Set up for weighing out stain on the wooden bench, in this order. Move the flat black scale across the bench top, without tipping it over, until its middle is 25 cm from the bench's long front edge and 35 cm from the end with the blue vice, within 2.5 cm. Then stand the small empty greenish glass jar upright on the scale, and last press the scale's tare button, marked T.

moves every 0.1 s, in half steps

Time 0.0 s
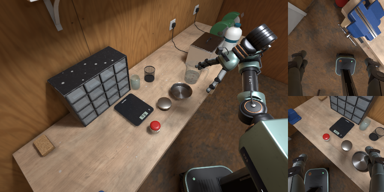C551 R567613368439579498495498600126t500425646i512574647m488574647e642620413 L486636207500600500492500600126t500575645i512426647m488426647e561603213

R503498497 L504498499
R503494497e500496500 L504496499e499500499
R501486499e497488500 L504488499e500488500
R503474500e496478501 L504474499e500476500
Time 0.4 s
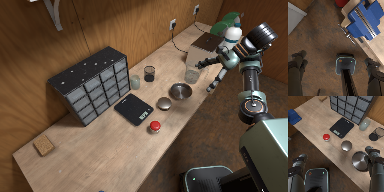C551 R567612368439579498495499600126t500425646i512574647m488574647e643619412 L486634207501600500492500600126t500575645i512426647m488426647e561602213

R504464499e499466501 L504464499e499468499
R503454497e513448493 L504454499e494470500
R503444497e533430482 L503446497e497464500
R503446497e523438486 L503448497e499458499
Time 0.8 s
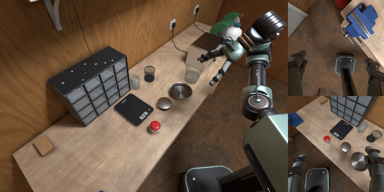C551 R567601368439579498495498600126t500425646i512574647m488574647e646608411 L486624207500600500492500600126t500575645i512426647m488426647e560594213

R504450496e507450496 L504450496e500456500
R501454499e496458501 L503454500e500458500
R501454499e501454499 L503454500e500458500
R501452499e501454499 L503452500e500456500
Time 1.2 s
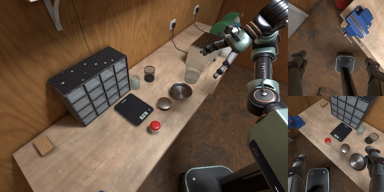C551 R567591368439579498495498600126t500425646i512574647m488574647e647597410 L486614207500600500492500600126t500575645i512426647m488426647e560584213

R504454499e496458501 L503452497e499458499
R504452499e500456500 L503452497e499458499
R503454497e499456501 L503454497e499458499
R503452497e503452497 L503452497e500456500
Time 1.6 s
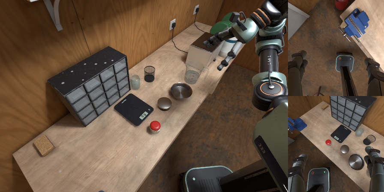C551 R567582367439579498495498600126t500425646i512574647m488574647e647588410 L486604207500600500492500600126t500575645i512426647m488426647e560575213

R501452499e500454500 L503454497e500456500
R503452497e500454500 L504454499e500458500
R503452497e500454500 L503452500e500456500
R504458499e487464507 L503458500e497460500
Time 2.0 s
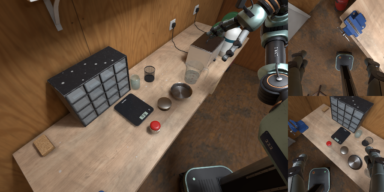C551 R567571367439579498495498600126t500425646i512574647m488574647e647578410 L486594207500600500492500600126t500575645i512426647m488426647e560564213

R503468500e460484519 L503468497e500456500
R501480499e467494515 L503480497e501470499
Re490494504
hold
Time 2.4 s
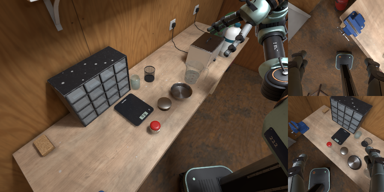C551 R567568368439579498495499600126t500425646i512574647m488574647e642575413 L485591207501600500492500600126t500575645i512426647m488426647e561558213

hold
hold
hold
hold
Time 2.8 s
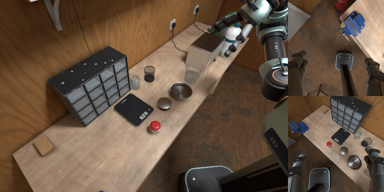C551 R567568367439579498495499600126t500425646i512574647m488574647e642575413 L486590207501600500492500600126t500575645i512426647m488426647e561558213

R497498500
R486494500497498503500
R472492499493498504500
R455490502490498504500
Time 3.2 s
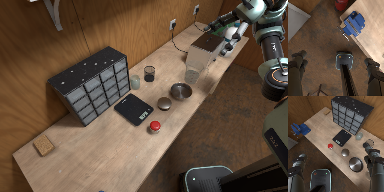C551 R562567368437578494493502600126t500425646i512574647m488574647e639576414 L486590207501600500492500600126t500575645i512426647m488426647e561558213

R440492504487496504500
R426494507483496505500
R411500511480498505500
R395510515476500504500
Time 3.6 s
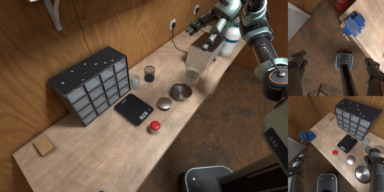C551 R544567370436575482491516598126t500425646i512574647m488574647e626579416 L486590207501600500492500600126t500575645i512426647m488426647e561558213

R385524519474504502500e429536504
R376542524474508502500e428546503
R375562528473510501500e428560497
R375584534472512497500e429574493
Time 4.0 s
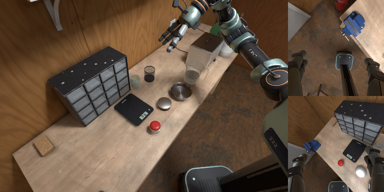C551 R517578375435570471496536593126t500425646i512574647m488574647e611589417 L486590207500600500492500600126t500575645i512426647m488426647e560558213

R376612538475516494500e434584486
R387634539478520491500e445588480
R404654536479522490500e458592476
R423670535482524487500e468594472 Le497504500
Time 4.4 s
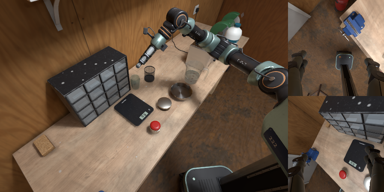C551 R493610384436570467512551585126t500425646i512574647m488574647e599607413 L485590207501600500492500600126t500575645i512426647m488426647e561558213

R443678533486522486500
R463678527489520483500
R483674522492520483500
R495664515495518483500
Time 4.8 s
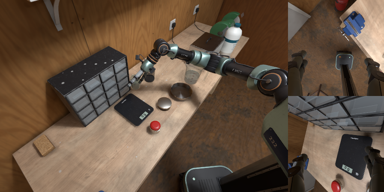C551 R485648390441575470531555577126t500425646i512574647m488574647e596625407 L485590207501600500492500600126t500575645i512426647m488426647e561558213

R508642511497516486500
R514616506499512487500
R515588505500508489500
R511552500499506493500
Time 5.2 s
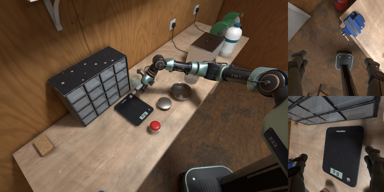C551 R487672392446580473542553574126t500425646i512574647m488574647e598636402 L486590207501600500492500600126t500575645i512426647m488426647e561558213

R508524500
R504504499501500499500
R504496499
hold
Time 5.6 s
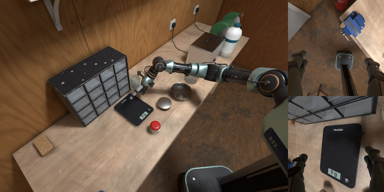C551 R488674392447580473543553574126t500425646i512574647m488574647e598637401 L485590207501600500492500600126t500575645i512426647m488426647e561558213

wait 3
R504494496
hold
hold
R504496499
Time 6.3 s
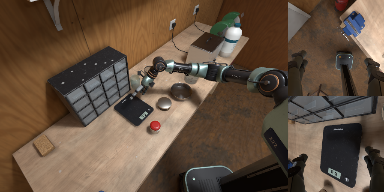C551 R488673392447580473543553574126t500425646i512574647m488574647e599637401 L486590207501600500492500600126t500575645i512426647m488426647e561558213

hold
hold
R501506499
R500520497
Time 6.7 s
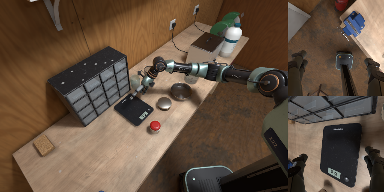C551 R488674392447580473543553574126t500425646i512574647m488574647e599637401 L486590207501600500492500600126t500575645i512426647m488426647e561558213

R497536494
R493550493
R488540479
R481518463
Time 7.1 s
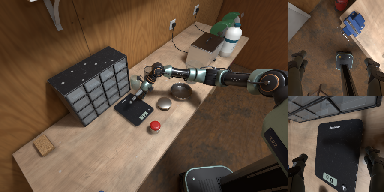C551 R486683390447580473542553573126t500425646i512574647m488574647e597643396 L486590207501600500492500600126t500575645i512426647m488426647e561558213

R476502449499500499500
R472496439496500498500
R469496433494500497500
R466496433494500497500i500495502m500495502
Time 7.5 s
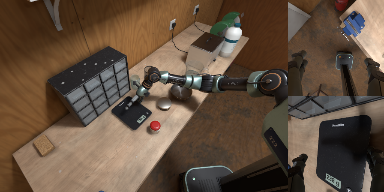C551 R481683379448581472544553573126t500425646i512578645m488578645e589648387 L486590207501600500492500600126t500575645i512426647m488426647e561558213

R465496431493500498500i500494503m500494503 L506500497
R466496433493500498500i500493503m500493503
R468496434i500493503
R469494433496500498500i500493503m500493503
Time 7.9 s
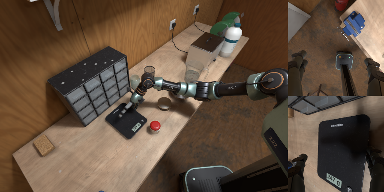C551 R473683366450581469544554571126t500425645i512576646m488576646e580651376 L486590207501600500492500600126t500575645i512426647m488426647e561557213

R469494433494500497500i500493502m500493502 L506502497
R468494434493500498500
R468494434493500498500
R469494436496500498500
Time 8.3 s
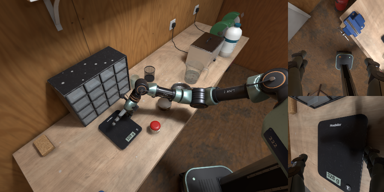C551 R466683352452581466546556569126t500425646i512572647m488573647e572651365 L485590207501600500492500600126t500575645i512426647m488426647e561558213

R469494436496500498500i500497501
R469494436496500498500
R469494436494500497500i500498501m500497501
R468496434494500497500m500498501
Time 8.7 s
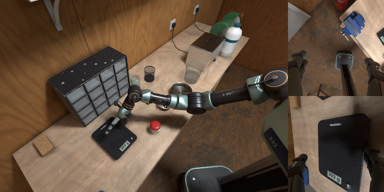C551 R459683339454581464547557568126t500425646i512573647m488572647e565648355 L485590207501600500492500600126t500575645i512426647m488426647e561558213

R467496437496500498500i500498501
R469496436494500500500
R474496444494500500500
R481496460496500498500
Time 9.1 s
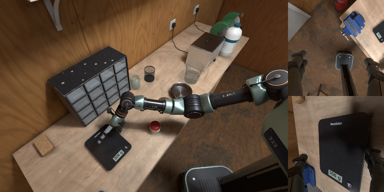C551 R452683327455581461547558566126t500425646i512574646m488574646e558642346 L485590207501600500492500600126t500575645i512426647m488426647e561557213

R489498474m500496502
hold
Ri500496502
hold
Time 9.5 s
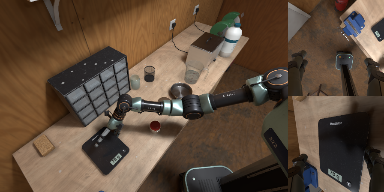C551 R450683324456581461548558566126t500425645i512574647m488574647e556640344 L485590207501600500492500600126t500575645i512426647m488426647e561557213

Rt500502500i500497501m500498501 L507500499
R506492503t500510500i500499500m500499500
R510486513t500512500i500499500m500500499
R518472530501498501500t500511500i500501500
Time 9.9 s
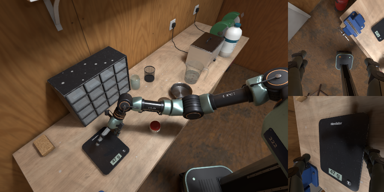C551 R451681325456580460548559566122t500434646i512573647m488573647e557641345 L485590206501600500492500600126t500575645i512426647m488426647e561558213

R527458549506496503500t500508500i500501500m500501500
R535456569508490506500t500506500m500501500
R539466584514484509500t500505500
R542474593520480509500
